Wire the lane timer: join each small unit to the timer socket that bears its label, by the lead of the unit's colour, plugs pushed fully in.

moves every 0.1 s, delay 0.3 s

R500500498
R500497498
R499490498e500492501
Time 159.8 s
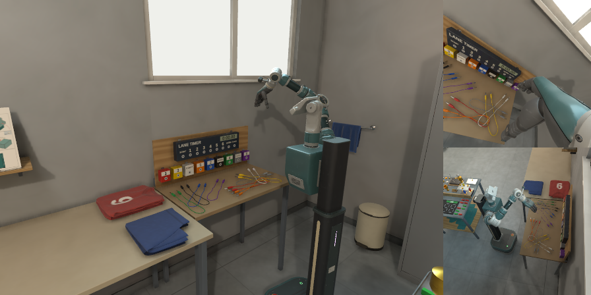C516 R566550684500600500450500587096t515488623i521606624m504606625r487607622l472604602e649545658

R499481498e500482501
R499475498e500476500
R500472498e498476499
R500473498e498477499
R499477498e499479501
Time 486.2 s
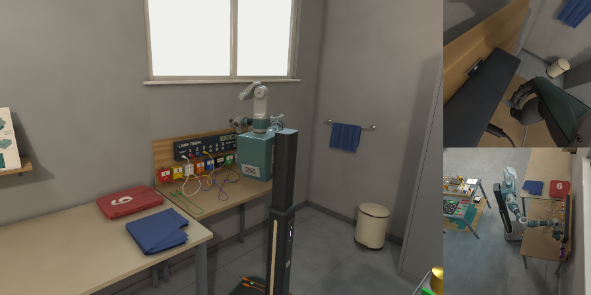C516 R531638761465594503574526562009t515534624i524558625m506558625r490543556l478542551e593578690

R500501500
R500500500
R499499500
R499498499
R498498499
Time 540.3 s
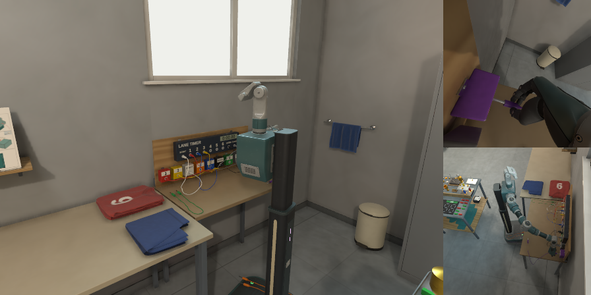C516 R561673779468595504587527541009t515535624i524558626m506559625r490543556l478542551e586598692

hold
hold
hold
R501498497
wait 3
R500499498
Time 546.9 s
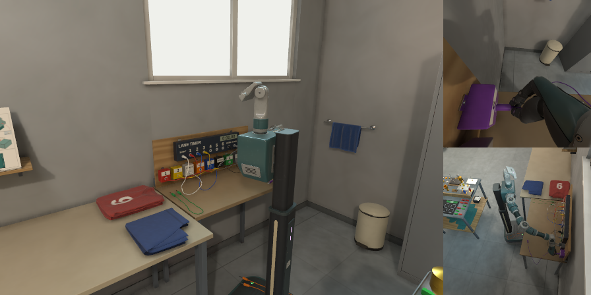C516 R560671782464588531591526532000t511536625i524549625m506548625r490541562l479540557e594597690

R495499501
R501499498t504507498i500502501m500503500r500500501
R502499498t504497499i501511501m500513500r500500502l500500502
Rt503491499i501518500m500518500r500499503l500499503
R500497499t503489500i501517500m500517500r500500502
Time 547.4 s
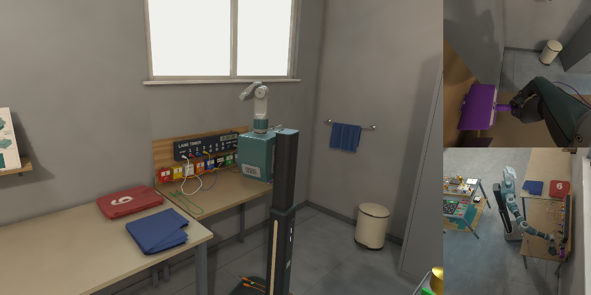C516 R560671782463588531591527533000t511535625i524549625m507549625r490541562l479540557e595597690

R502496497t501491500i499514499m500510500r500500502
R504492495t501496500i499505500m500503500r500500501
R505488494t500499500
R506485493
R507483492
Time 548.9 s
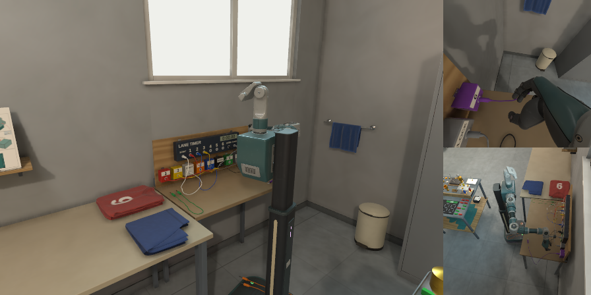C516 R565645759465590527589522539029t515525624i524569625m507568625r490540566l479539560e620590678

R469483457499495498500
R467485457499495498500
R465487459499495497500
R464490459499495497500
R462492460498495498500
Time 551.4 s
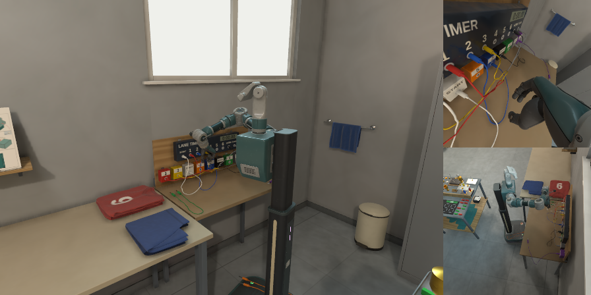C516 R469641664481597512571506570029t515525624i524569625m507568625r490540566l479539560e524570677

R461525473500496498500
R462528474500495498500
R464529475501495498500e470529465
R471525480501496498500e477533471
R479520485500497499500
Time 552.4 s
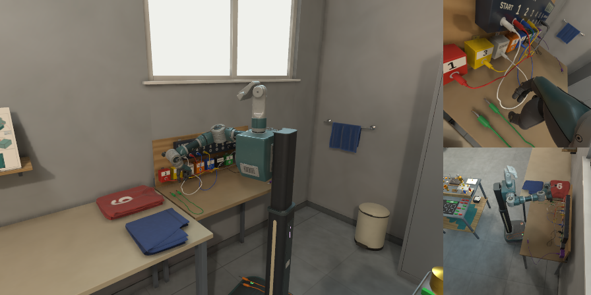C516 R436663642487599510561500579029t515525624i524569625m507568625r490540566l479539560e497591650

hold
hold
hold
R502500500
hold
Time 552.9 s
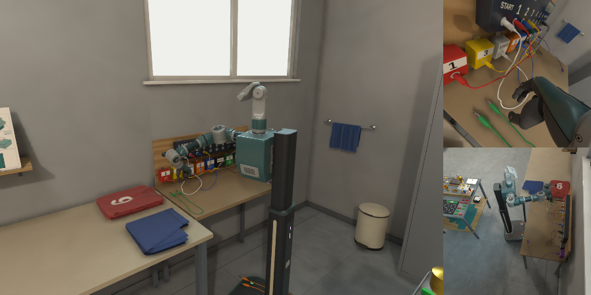C516 R436664643486599510561500579029t515525624i524569625m507568625r490540566l479539560e497591651

R501500500
hold
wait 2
R503500511t500505500i500495500m500495500e504505507
R505500522e510505515
R506503526501501500500i500494500m500495500
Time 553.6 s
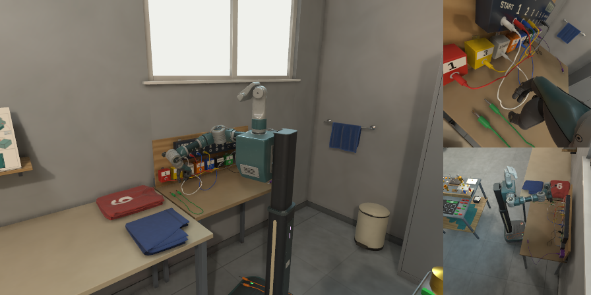C516 R436664643486599510561500579029t515525624i524569625m507568625r490540566l479539560e497591651

R505506521t500504500i500494500m500495500
R503514513t500503500i500494500m500495500
R502521506500501500500t500503500i500494500m500495500
R501525501t500504500m500495500
R501525499t500504500
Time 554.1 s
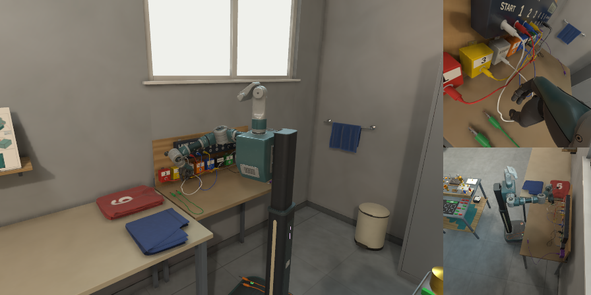C516 R439667654487599511562500579014t515531624i524560626m507561625r490540566l479539560e501594657

R501526498t500504500
R500524498t500501499i500498499e499520493
R495515495t500507498i499496498m499496498r500500499l500500499e499521491
R490505492t500501500i500499500m500499500r499500500l501500500e496518487
R486500489t500507498i499497499m500496498r500500499l500500499e494516483
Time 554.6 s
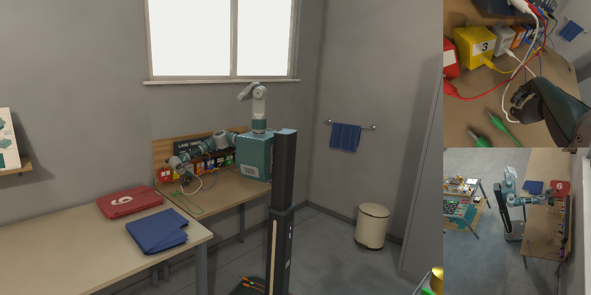C516 R439680654487599511562500578005t515536624i524556625m507556625r490540566l479539560e500603654

R486499489t501512496i499494498m500495497r500500497l500500497e494514482
R486500489t500498501i501502500m500502500r500500501l500500501e493513480
R488500491m500504502r500500501l500500501e493511481
R493502494r500500502e496509487
R498504497t499495502i500501501e499508493
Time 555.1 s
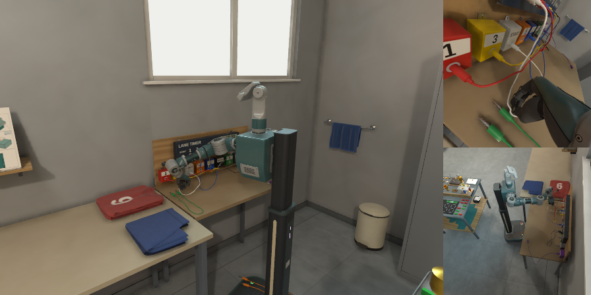C516 R432682650487599511562500578000t515543622i523553624m506552623r490540564l479539558e498610646

Rt500498501e500505497
hold
Rt500501500
hold
R501500499t500499500i500502500m500502500
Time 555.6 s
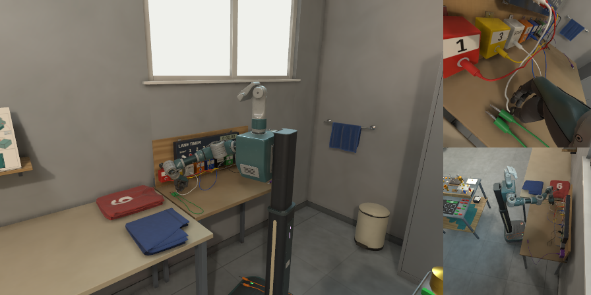C516 R430683648487599511562500578004t515537625i524556626m506556625r490540566l478539559e497613643

R501503499t500493500i500508500m500508500
R501505499t500491500i500510500m500510500
R500505499
R500503499
R501503499t500497500
R501504499
R501506499
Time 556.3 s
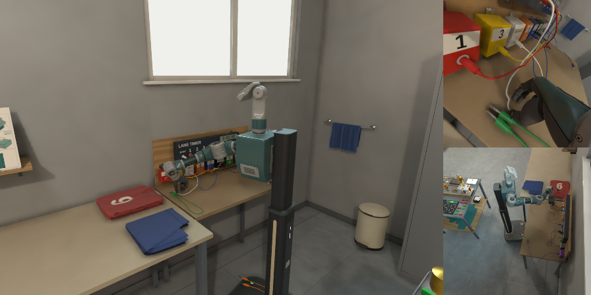C516 R430685648487599511562500578021t515529625i524565626m506566625r490540566l478539559e497614642

R501506499t500498500
R501505499
R501504499t500500499
Rt500501500
hold
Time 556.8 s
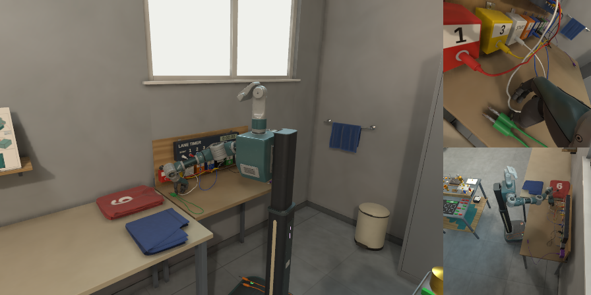C516 R430687648487598511562499578024t515527625i524566626m506566625r490540566l478539559e497616641

hold
hold
Rm500501502
R501499499
R501492499
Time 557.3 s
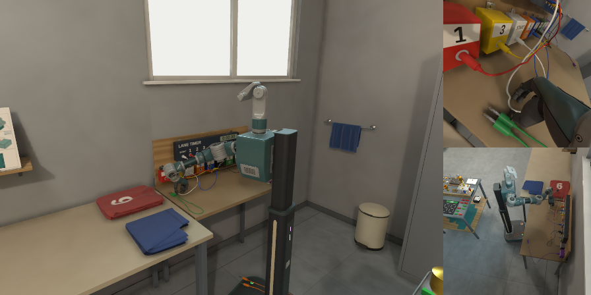C516 R430687648487599511562499578023t515528625i524566626m506565624r490540566l478539559e497616641

R500484499
R499476497
R497478490m500500499
R492487481
R491495479
R494499486
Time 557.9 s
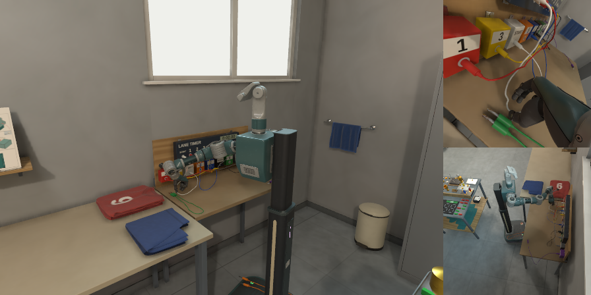C516 R429680648487599511562500578023t515528625i524566626m506566626r490540566l478539559e496612643

R499500495
hold
hold
hold
R499499501499501500500t500504500i500497500m500497500
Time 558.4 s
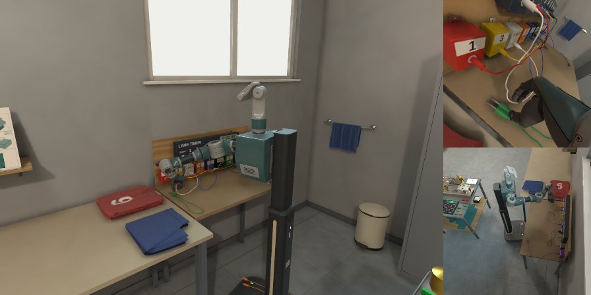C516 R426678641487599511562500578023t515528625i524566626m506566625r490540566l478539559e494611637

R496500504499503499500t500506500i500494500m500495500
R494502505498504499500m500495500
R495504504498504499500t500505500i500494500m500495500
R497505504499503499500t500505500i500495500m500495500
R498507502499503499500t500501500i500499500m500499500
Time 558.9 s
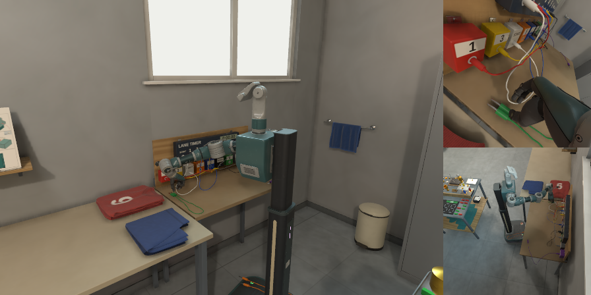C516 R425678643488599510564500576016t515532625i524562626m506563625r490540566l478539559e493611633

R500508501499502499500t500506498i499496499m500497499r500500499
R502509499t500502500i500499500m500498500r500500501
R502508499t500506498i499496499m500497499r500500499
R503506500t501511496i499494498m499495498r500500497l501500498e502509492
R503504500t500499500i500501500m500499500r499500500l501500500
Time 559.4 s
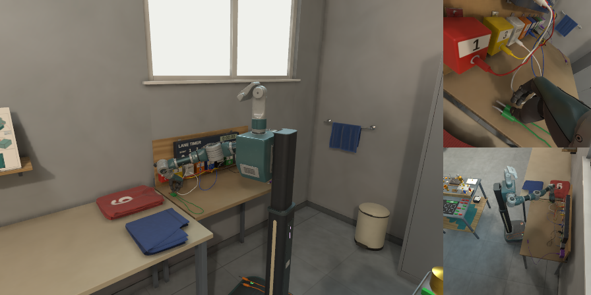C516 R423682644491599508568501573004t515538624i523556625m506558625r490540566l478539559e491613623

R504503500i501502501r500500501
R504503498t499493503
R506503495t499495502l500500501
R511502491
R516502489
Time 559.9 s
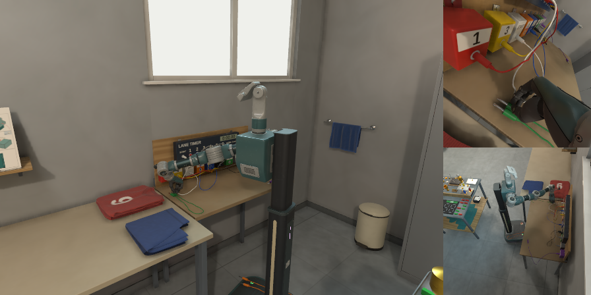C516 R424685644490599508568501573001t516539624i524555625m506555625r490540565l479539559e491616622

R518501488
R519501488
R519501487t498500500
R520501488m500501501e507503517
R520501488t497501500
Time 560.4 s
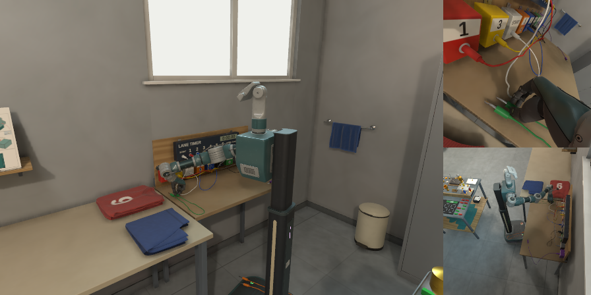C516 R429685639490599508568501573005t516536625i524556626m506556625r490540566l479539560e496619634

R520501489t498502499
R517501490t498502499
R514500492t498502499
R509499495t498502499
R504497498t499503499m500499499
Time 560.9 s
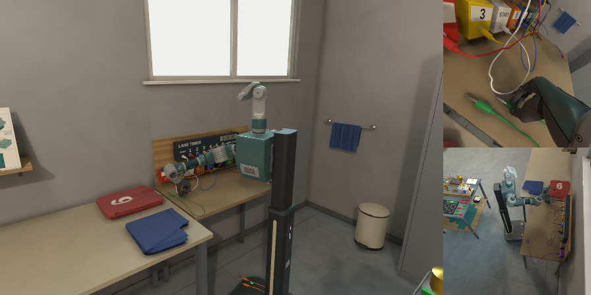C516 R438685634490599508568501573005t515536625i524556626m506557626r490540566l479539560e500621642

R501493499
R501489499e498491503
R501492499t501500500
hold
R501500500
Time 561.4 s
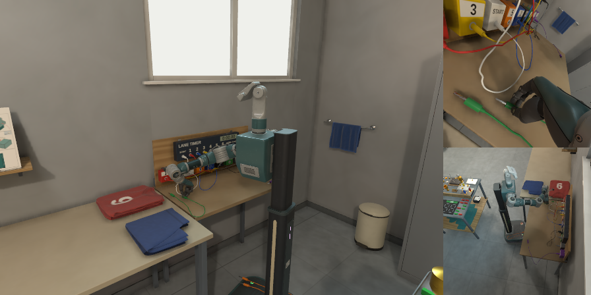C516 R441683632490599508568501573002t514539624i524556626m506556625r490540566l479539560e500620644

Rt501499500
hold
hold
hold
hold
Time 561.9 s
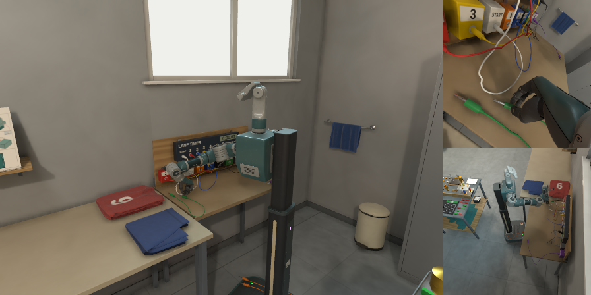C516 R441682633490599508568501573003t515538624i524556626m506556625r490540566l479539560e500619645

hold
R502500500501498500500t500494500i500506499m500505500
R502501500501496500500t500489500i500511499m500511500
R503504500500495500500i500510500
R502507500500495500500
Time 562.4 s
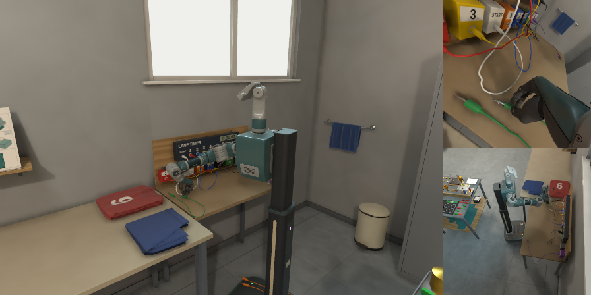C516 R441682633490599508567500574005t515537624i524556625m506557625r490540566l479539560e500619645

R502510500500495500500
R501511499500496500500i500501500
R501509499
R500507499
hold
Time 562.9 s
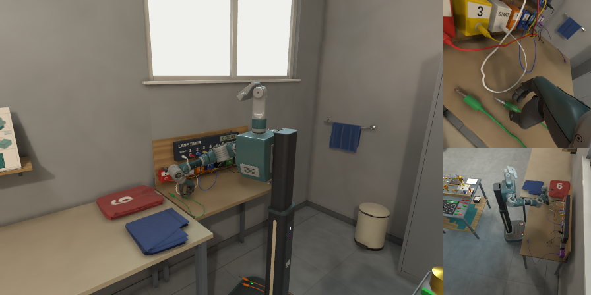C516 R442686633490599508561500579025t515527624i524566625m506567625r490540566l479539560e501621646

hold
hold
R500501499501499499500t500504500i500495500m500497501
R500500499502499499500
R500501498502499499500i500495500m500497501
R500501498501500499500t500503500i500495500m500496500
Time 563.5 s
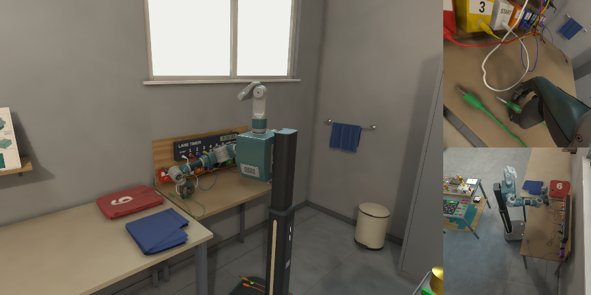C516 R442687633490599508561500580025t515527624i524567625m506566624r490540566l479539560e501621645

Rt500503500i500495500m500496500
R500502499i500495500m500496500
Rt500503501i500498500m500496501
Rt500498500i499500499m500498500
R501502499t501506498i499496498m500498499r500500499l500500499
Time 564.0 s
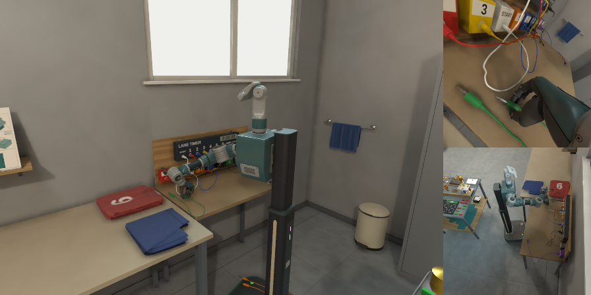C516 R442687633492599510560497580013t515532624i524559626m506561625r490540566l479539560e500621644

Rt502514495i498492497m499495497r500500497l500500497
Rt502520493i498490497m499493497l501500497
Rr500500497
Rt502519494i498490497m500493497r500500497l501501497
Rt502519493m500492496
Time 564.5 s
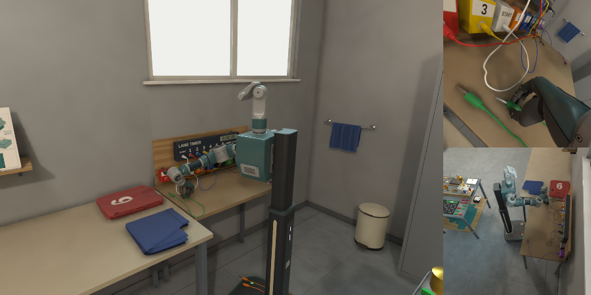C516 R442687633492599510560497580010t515533624i524557625m506559624r490540564l479539558e500621644

Rr500500497
R501501499i498489496r500500497l500500498
hold
Rr500501498l500500498
hold
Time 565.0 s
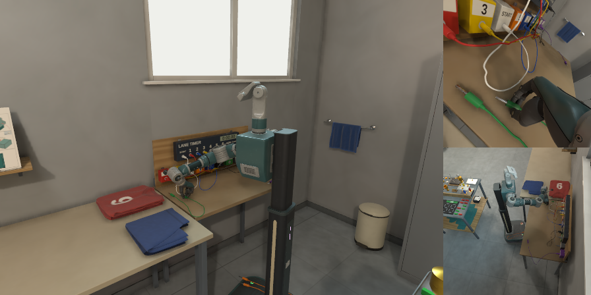C516 R442687633492599510560497580009t515534624i523557626m506559624r490540560l479540554e500621644

R501500499
R502497497t502518494m499492497r499501499l500501499
R504492495
R506484493
R507477493i499490496r500501499l500501499
R505473495501500501500e496480508
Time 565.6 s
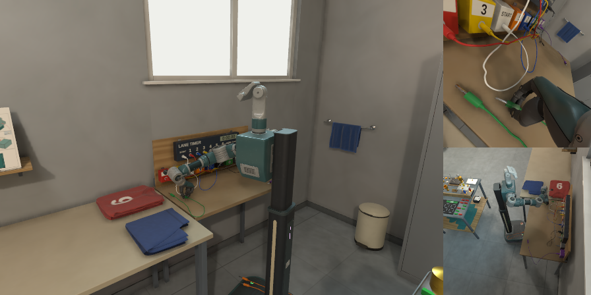C516 R442686632492599510560497580009t514533624i523557625m506559625r490541557l478541552e501621645

R503470498501501501500e494470509
R504463503502502501500e495461512
R507456508501503502500e498455516
R512453513501503502500e505455521
R516455517501503502500e508455521
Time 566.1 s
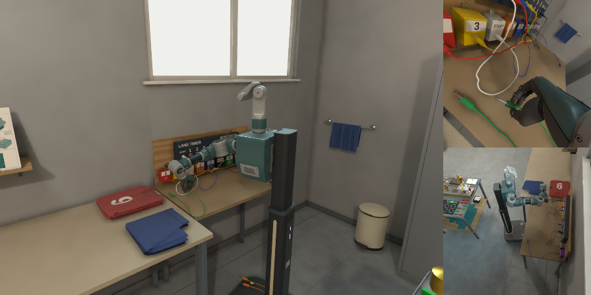C516 R444672631491599511561497579009t514533624i524557625m505559625r490542556l478542551e499609650

R520460521502503502500
R523463525502503502500
R525467528501503502500e521439518
R527471531501503501500e524429513
R529475533502503501500e529449516
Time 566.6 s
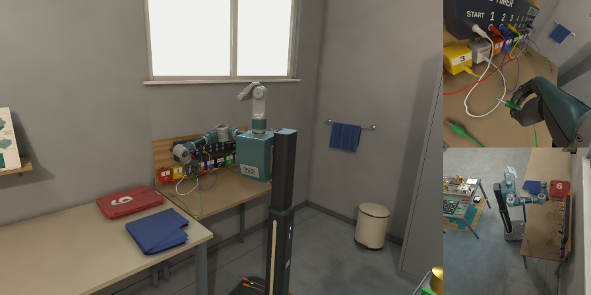C516 R453650641487598515565498576009t514533624i524557625m505559625r490542556l478542551e505588662

R529480534501503501500e532464517
R529483536501503502500e534462513
R530485537502503502500e535470513
R530488537502503502500e537484518
R529491538502503501500
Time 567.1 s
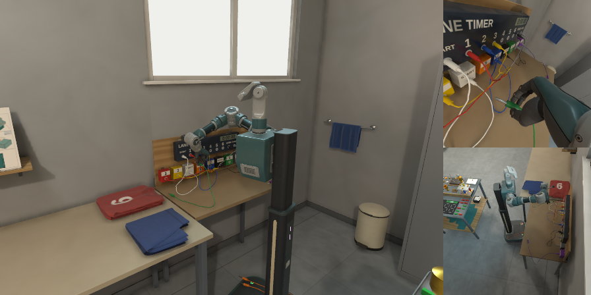C516 R467638659484597517569499572009t514533624i524557625m505559625r490542556l478542551e521560670

R528494540502503501500
R528496540502503502500
R527498541502503502500e540507519
R525500541502502502500
R522503543502503501500
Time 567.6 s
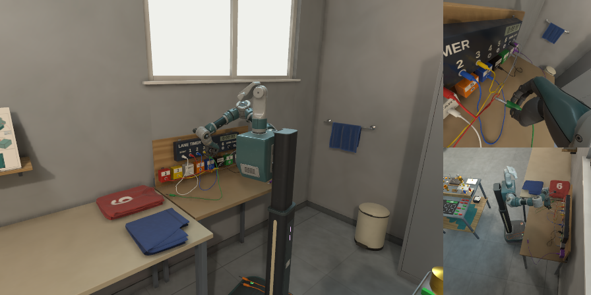C516 R482634681481596521573499569009t514533624i524557625m505559625r490542556l478542551e541556680

R519505544502503502500
R512509545502503502500
R505513543502502502500
R497513535503502501500e503520507
R493511525502502501500
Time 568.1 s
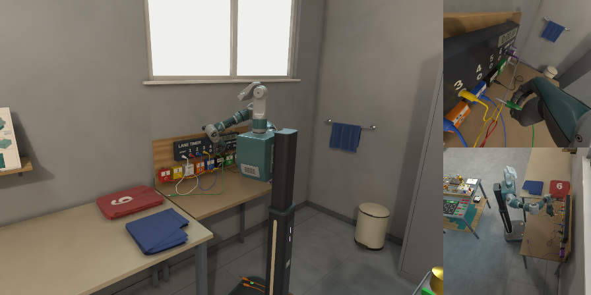C516 R492636704479595524576500565009t514533624i524557625m505559625r490542556l478542551e558561687

R494506512
hold
hold
hold
hold
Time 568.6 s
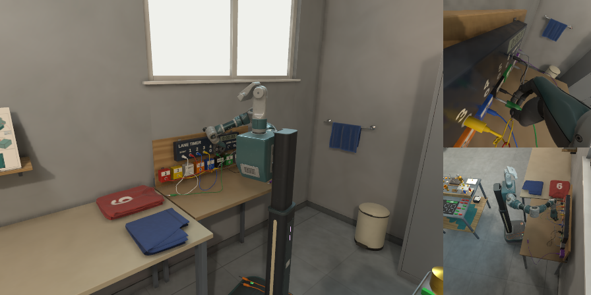C516 R490641716479594526577500563009t514533624i524557625m505559625r490542556l478542551e557567689

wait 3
R499499498
hold
R500499498
hold
hold
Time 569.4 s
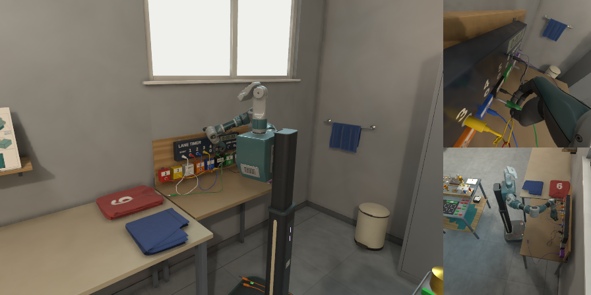C516 R490641716478594526577500563009t514533624i524557625m505559625r490542556l478542551e557567689

R497497502498502498500
R493495506495504496500
R492495508493506495500
R493496507493505495500
R495497505495503497500
R497498503
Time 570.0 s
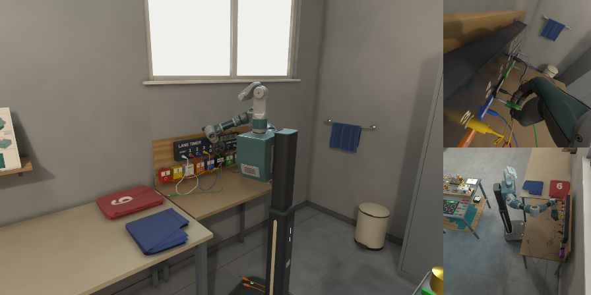C516 R488639718484596522581500559009t514533624i524557625m505559625r490542556l478542551e553567688

R498498502
R498499502
R498499501
hold
hold
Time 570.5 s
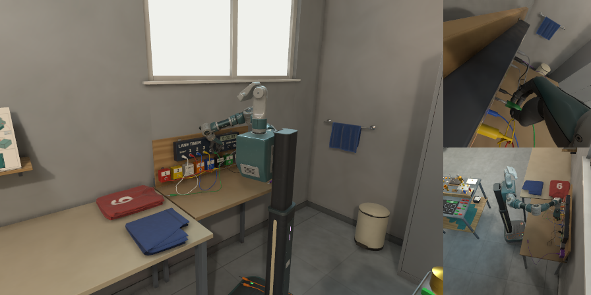C516 R486639720487598518582500557009t514533624i524557625m505559625r490542556l478542551e549567688

hold
R499497499501500501500
R498496501502500501500
R497496502503500502500
R497498502503500502500
R497498501503500502500
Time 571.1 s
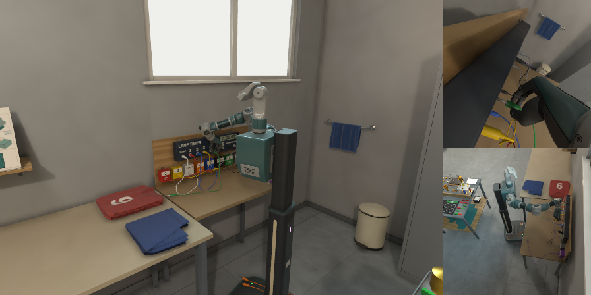C516 R486638721487597518582501557009t515533624i524557625m505558625r490542556l478542551e549567687

R497498501
R498499501
R498499501
hold
hold
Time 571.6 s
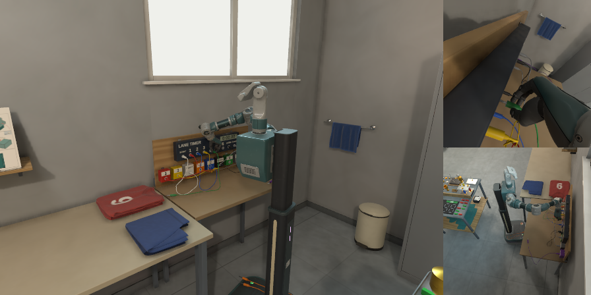C516 R485637723484596522582500557009t514533624i524556625m505558624r490542556l478542551e549567687

hold
Rt501509497i499496498m500496498
R500499498t499500500i500499500m500499500
R500500497501501500500t500499500i500501500m500501500
R501501496502502501500t500499500i500502500m500502500
R503501493503505502500t500498500i500502500m500502500
R506501490505509502500t500497500i500503500m500503500
R507500488506511503500
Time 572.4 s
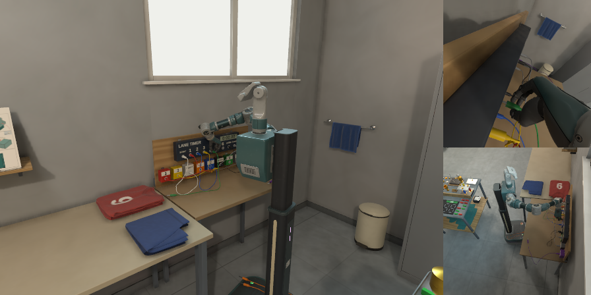C516 R484638723484596523583500556012t514532624i524558625m505560625r490542556l478542551e548567687

R507500488507512503500t501500500i500504500r500499502l500499501
R506500490507512504500r500497503l501497503
R505500492506510503500t501501500m501501500r500499506l500499504
R503500495503506502500r500499504l500499503
Rr500500503l500501504
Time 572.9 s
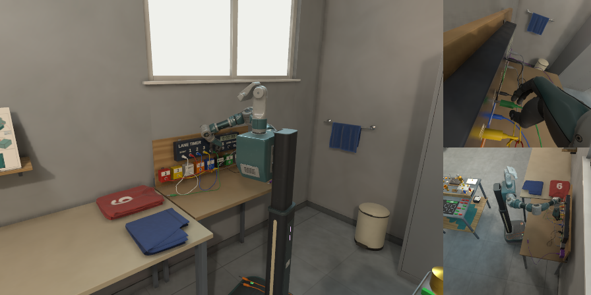C516 R487638719484592535591500541018t514529624i524562625m505563625r490542557l478541551e548568687

Rr500500502l501499504
R500499499r500500502l501499504
Rt500502500i500497500m500498500r500500504
R500499498500500499500t500504500i500495500m500496500r500500503
Ri500495500
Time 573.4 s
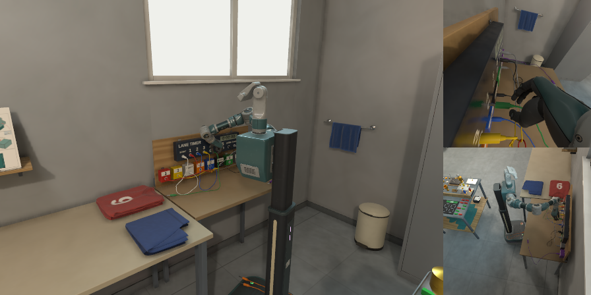C516 R488638718485591540594501534019t515530624i524564625m506564625r490540563l478539558e547568687

Rt500504500i499494500m500496500
Rt500503500i499494500m500496500
Rt500503501i500494500m500496501
Rt500503500i500494499m500496500
R500500499t500504500i500494499m500495500
